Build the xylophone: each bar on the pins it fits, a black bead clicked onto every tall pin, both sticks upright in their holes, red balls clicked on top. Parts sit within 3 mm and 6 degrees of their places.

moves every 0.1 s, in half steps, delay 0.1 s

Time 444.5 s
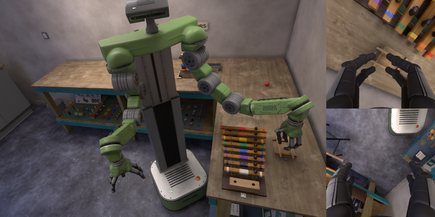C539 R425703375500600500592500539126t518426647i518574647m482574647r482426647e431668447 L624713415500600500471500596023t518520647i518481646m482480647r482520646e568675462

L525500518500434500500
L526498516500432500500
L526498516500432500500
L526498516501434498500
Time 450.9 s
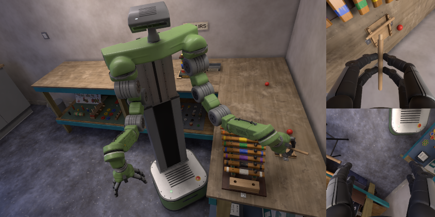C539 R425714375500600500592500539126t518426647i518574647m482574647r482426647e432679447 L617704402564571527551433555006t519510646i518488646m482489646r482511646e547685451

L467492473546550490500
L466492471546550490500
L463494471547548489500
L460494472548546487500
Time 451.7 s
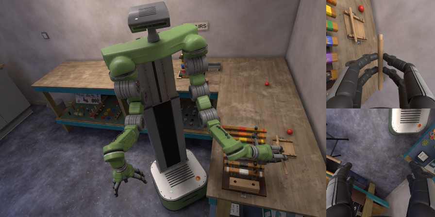C539 R425714375500600500592500539126t518426647i518574647m482574647r482426647e432679447 L602700389590542512544420459006t519510646i518488646m482489646r482511646e532691455

L450500471552538480500
L447500472552538478500
L443502472553536476500
L440504473553534474500
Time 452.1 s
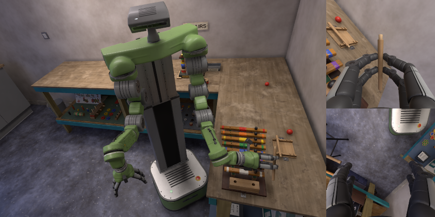C539 R425714375500600500592500539126t518426647i518574647m482574647r482426647e432679447 L591700381596526499515440421006t519510646i518488646m482489646r482511646e526694459

L437506473554532472500
L434506474553530469500
L441506480545524472500
L449508484537520477500
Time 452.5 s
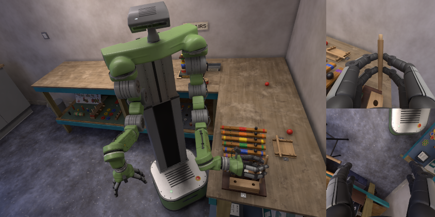C539 R425714375500600500592500539126t518426647i518574647m482574647r482426647e432679447 L577700375598509482485476404006t519510646i518488646m482489646r482511646e521696463

L464506490526514482500
L480504496515508490500
hold
L499498502501500498500
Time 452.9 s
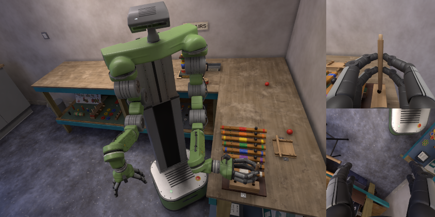C539 R425714375500600500592500539126t518426647i518574647m482574647r482426647e432679447 L569702372596500473473499404006t519510646i518488646m482489646r482511646e519697465

hold
hold
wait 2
L503500504
L504500505
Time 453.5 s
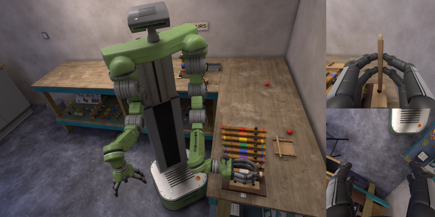C539 R425714375500600500592500539126t518426647i518574647m482574647r482426647e432679447 L569702372596500473473500404006t519510646i518488646m482489646r482511646e519697465

hold
hold
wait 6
L504500500503502499500
L507502499
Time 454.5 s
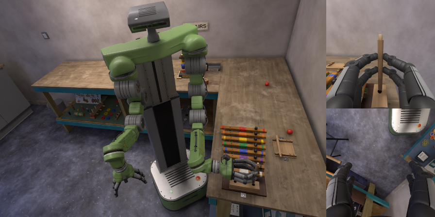C539 R425714375500600500592500539126t518426647i518574647m482574647r482426647e432679447 L569702372596500473473500404006t519510646i518488646m482489646r482511646e519697465

L504506500501500498500
L501510503
L501514503
L501516503
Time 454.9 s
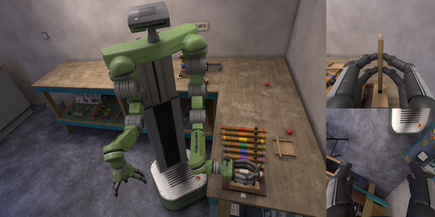C539 R425714375500600500592500539126t518426647i518574647m482574647r482426647e432679447 L570704371596499473473501404006t519510646i518488646m482489646r482511646e519698465

L501516503
L501516503
L501510503
hold
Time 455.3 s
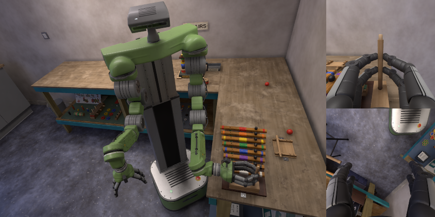C539 R425714375500600500592500539126t518426647i518574647m482574647r482426647e432679447 L570707371596499473473502404006t519510646i518488646m482489646r482511646e519698465

hold
L501510503
L501522503
L501528503
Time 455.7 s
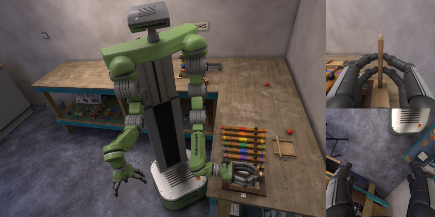C539 R425714375500600500592500539126t518426647i518574647m482574647r482426647e432679447 L570709371596499473473502404006t519510646i518488646m482489646r482511646e519698465

L501528503t500493496i500512495m500511495r500490496
L501522503t500497499i500504499m500504499r500497499
L501514503t500501500i500499500m500499500r500501500
Lt500501500m500499500r500501500
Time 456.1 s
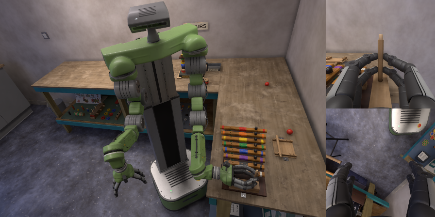C539 R425714375500600500592500539126t518426647i518574647m482574647r482426647e432679447 L570714371596499473473501404008t519511646i518488647m482488647r482512646e519699464

Lt500501500i500498500m500498500r500501500
Lt500502500i500498500m500498500r500502500
Lt500506500i500494500m500495500r500506500
Lt500506500m500495500
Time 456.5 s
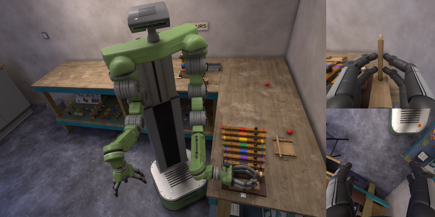C539 R425714375500600500592500539126t518426647i518574647m482574647r482426647e432679447 L570715371596499473473501404013t519514647i518485647m482486647r482514646e519699464

Li500497500
Lt500502500i500499500
Lm500499500
hold
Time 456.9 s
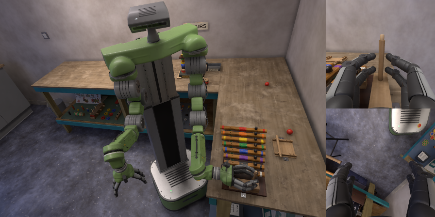C539 R425714375500600500592500539126t518426647i518574647m482574647r482426647e432679447 L570715371596499473473501404022t519519647i518481647m482481647r482519646e519699464

hold
hold
hold
hold
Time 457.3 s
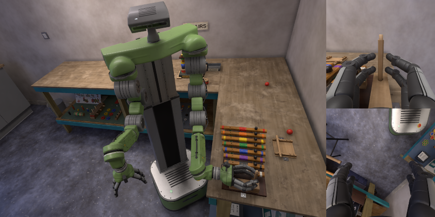C539 R425714375500600500592500539126t518426647i518574647m482574647r482426647e432679447 L570715371596499473473501404023t519519647i518481647m482481647r482519646e519699464

hold
L475496509
L451486515
L458450514500500500500
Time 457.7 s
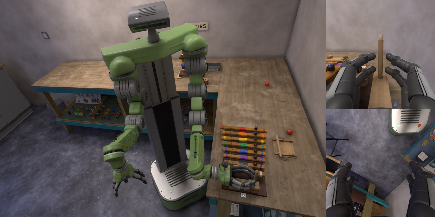C539 R425714375500600500592500539126t518426647i518574647m482574647r482426647e432679447 L566715372596499472472502404023t519519647i518481647m482481647r482519646e519699464

L476414510
L493394505
L504398505497498501500
L527426510483492511500
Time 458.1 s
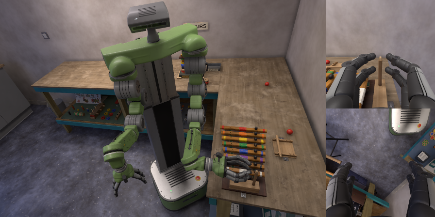C539 R425714375500600500592500539126t518426647i518574647m482574647r482426647e432679447 L562696374596500472472501404023t519519647i518481647m482481647r482519646e517698467

L548460516468486522500
L559482520457480529500
L564492525450476530500
L563496527447472531500
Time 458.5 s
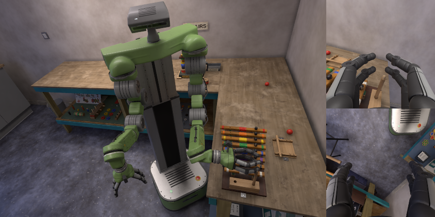C539 R425714375500600500592500539126t518426647i518574647m482574647r482426647e432679447 L572689377598511482485474405023t519519647i518481647m482481647r482519646e519695465

L562500528446472528500
L558500531447470526500
L556500532447468526500
L551502532448464525500
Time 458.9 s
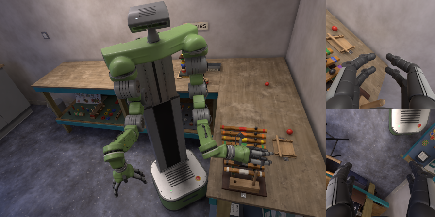C539 R425714375500600500592500539126t518426647i518574647m482574647r482426647e432679447 L585690383596527496514439422023t519519647i518481647m482481647r482519646e524693461

L548504533448462522500
L546504533448462520500
L544504532449462518500
L541506533452460518500
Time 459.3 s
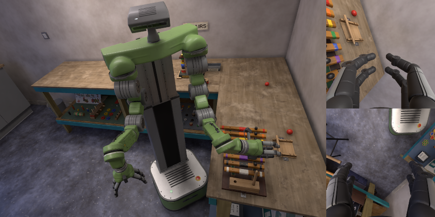C539 R425714375500600500592500539126t518426647i518574647m482574647r482426647e432679447 L595691390590543508542420458023t519519647i518481647m482481647r482519646e529691457

L539508534453456516500
L536510535453454516500
L534510534452454513500
L531510532455454512500
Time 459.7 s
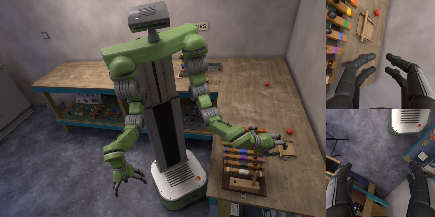C539 R425714375500600500592500539126t518426647i518574647m482574647r482426647e432679447 L603694397580558517558419505023t519519647i518481647m482481647r482519646e535689455

L529510531456452511500
L528512533456450511500
L526514532459450510500
L522514530460448511500
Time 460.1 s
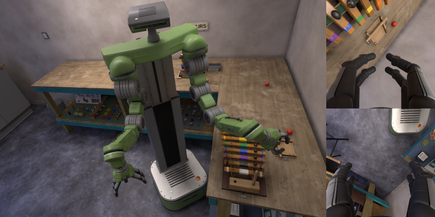C539 R425714375500600500592500539126t518426647i518574647m482574647r482426647e432679447 L609697404567571522554433551023t519519647i518481647m482481647r482519646e541687454

L521516529461446509500
L521516529462446507500
L519518528464446508500
L517518527466444509500
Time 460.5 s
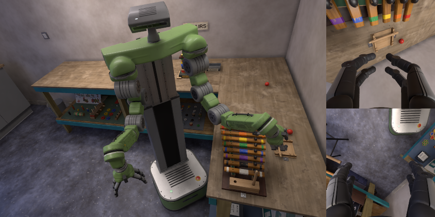C539 R425714375500600500592500539126t518426647i518574647m482574647r482426647e432679447 L613701409553581525530455584023t519519647i518481647m482481647r482519646e548686454

L517520527467444507500
L515522526468444508500
L514522525468442508500
L514522525471440507500
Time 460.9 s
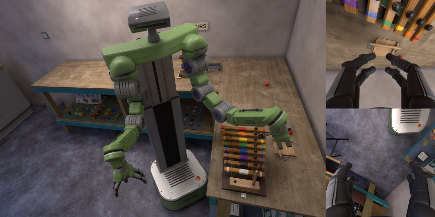C539 R425714375500600500592500539126t518426647i518574647m482574647r482426647e432679447 L617706415537590523492479597023t519519647i518481647m482481647r482519646e553684457

L512524524473440508500
L512526524473440508500
L512526524475440509500
L513526523476438510500
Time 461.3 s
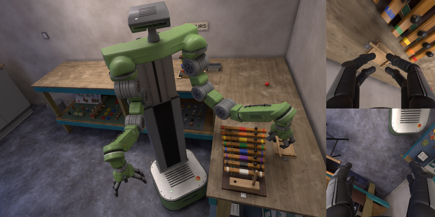C539 R425714375500600500592500539126t518426647i518574647m482574647r482426647e432679447 L619712419522596517451496587023t519519647i518481647m482481647r482519646e558683461

L511528522476438510500
L511530522478438511500
L511530522480438512500
L508526518483446511500
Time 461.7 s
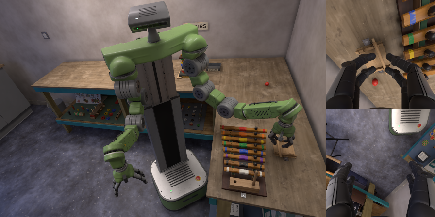C539 R425714375500600500592500539126t518426647i518574647m482574647r482426647e432679447 L621719423508599508417502555023t519519647i518481647m482481647r482519646e562685466

L508522515486456509500
L504516509492470507500
L502510505495484504500
L500504504497492501500
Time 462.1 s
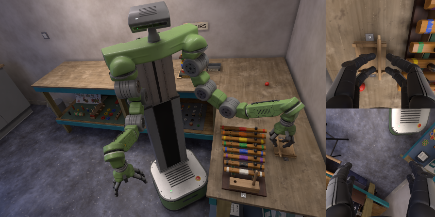C539 R425714375500600500592500539126t518426647i518574647m482574647r482426647e432679447 L623723426500600501404500529023t519519647i518481647m482481647r482519646e565688469

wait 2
Le494466503
Le494466503
Le494466503
L497498501
L496498500
hold
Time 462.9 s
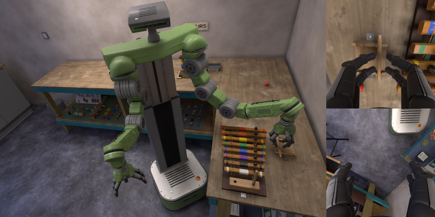C539 R425714375500600500592500539126t518426647i518574647m482574647r482426647e432679447 L623724426500600500404500527023t519519647i518481647m482481647r482519646e566689469

Le494466503
Le494466503
Le494466503
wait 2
L501514503
L505532503t500497500i500503500m500503500r500498500e500512500
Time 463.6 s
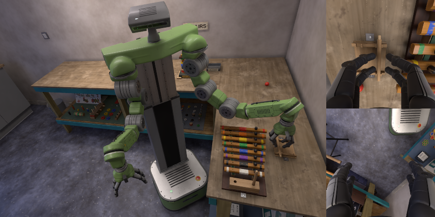C539 R425714375500600500592500539126t518426647i518574647m482574647r482426647e432679447 L623724426500600500404500527023t519519647i518481647m482481647r482519646e565689469

L505536503500500500500t500495500i500505500m500506500r500496500e498510504
L502532501t500495500i500505500r500496500
L499518502t500495500i500505500m500506500r500496500
Lt500495500i500505500m500506500r500496500
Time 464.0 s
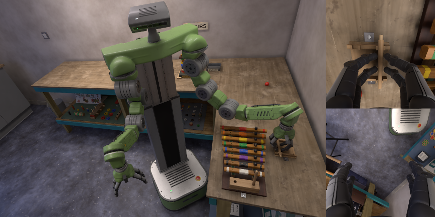C539 R425714375500600500592500539126t518426647i518574647m482574647r482426647e432679447 L624732426500600500404500527013t519514647i518485647m482486647r482515646e565692470

Lt500495500i500505500m500503500r500496500
Lt500500499i500501499m500500499r500496500
Lt500498499i500503499m500504499r500499500
Lt500494497i500509496m500510496r500494497
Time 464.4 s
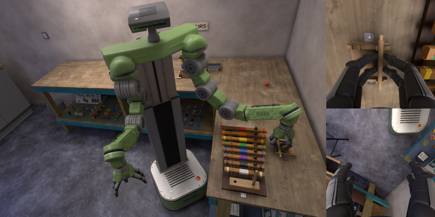C539 R425714375500600500592500539126t518426647i518574647m482574647r482426647e432679447 L624732426500600500404500527010t519513647i518487647m482487647r482512647e565692470

L497494501t500490496i500514494m500516494r500489495
L496472498t500488495i500517493m500518492r500486494
L495448493500502500500
L492440480505512496500r500486494
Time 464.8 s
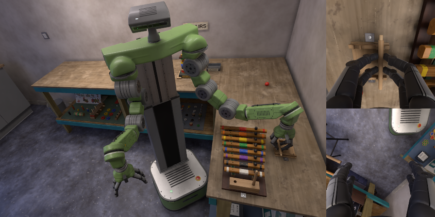C539 R425714375500600500592500539126t518426647i518574647m482574647r482426647e432679447 L624728425500600500404500528007t519511646i518489646m482489647r482512646e565691470

L490446472506526492500m500516493
L490460476512542486500
L493478487516554483500
L492488489518560483500
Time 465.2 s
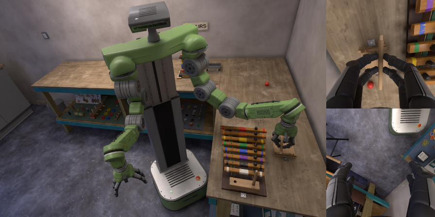C539 R425714375500600500592500539126t518426647i518574647m482574647r482426647e432679447 L622718421508599506413505549007t519511646i518489647m482489647r482512646e564685465

L492488489521562482500
L490490488523562483500
L490490485523562483500
L488490484523560483500
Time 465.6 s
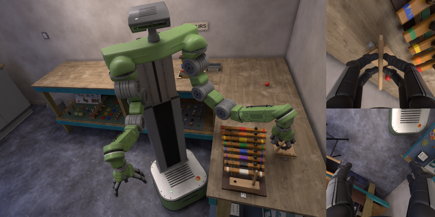C539 R425714375500600500592500539126t518426647i518574647m482574647r482426647e432679447 L621716418525596513445503584007t519511646i518489647m482489647r482512646e559685463

L488490484525560484500
L487490486526560485500
L485488485526558485500
L484490487527558483500
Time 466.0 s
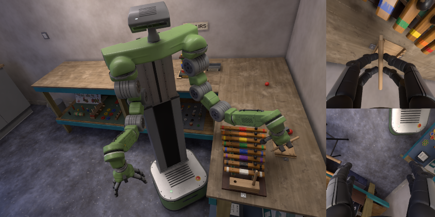C539 R425714375500600500592500539126t518426647i518574647m482574647r482426647e432679447 L619714414543589515487490599007t519511646i518489647m482489647r482512646e552688463

L484490487529558484500
L482490486532556483500
L480488487532554483500
L479488489533554481500
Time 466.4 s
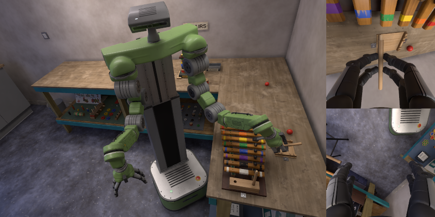C539 R425714375500600500592500539126t518426647i518574647m482574647r482426647e432679447 L616712411560579512526467591007t519511646i518489647m482489647r482512646e545691465

L479488489533556481500
L476488490534554479500
L474488489535552480500
L473488490536552479500
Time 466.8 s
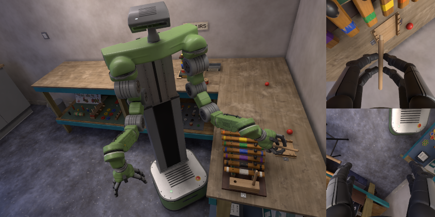C539 R425714375500600500592500539126t518426647i518574647m482574647r482426647e432679447 L612709408574568503551442563007t519511646i518489647m482489647r482512646e537695471

L472488492537550477500
L472488494536550474500
L470486493536548474500
L466486496536548474500
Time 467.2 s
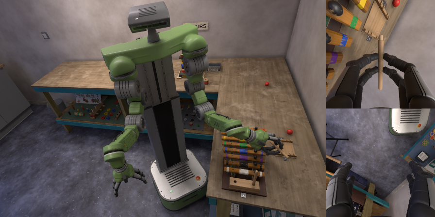C539 R425714375500600500592500539126t518426647i518574647m482574647r482426647e432679447 L606706405583554490555420522007t519511646i518489647m482489647r482512646e531698479

L466486496537546472500
L465488497538546471500
L463488496537546468500
L461488497538544466500
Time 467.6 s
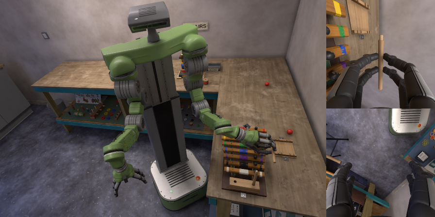C539 R425714375500600500592500539126t518426647i518574647m482574647r482426647e432679447 L599703404587541474537409481007t519511646i518489647m482489647r482512646e527701490

L457488495537542465500
L456488493538542463500r500485493
L455488492536540462500
L451490490535540460500
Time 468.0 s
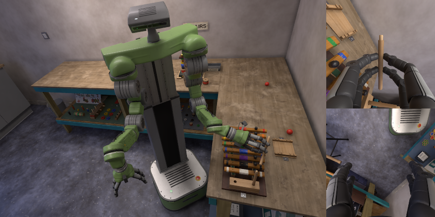C539 R425714375500600500592500539126t518426647i518574647m482574647r482426647e432679447 L589700402585528456502414449007t519511646i518489647m482489647r482512646e524702501

L447494485534540457500
L445496480532538456500
L442498476532538456500
L437500469531538455500
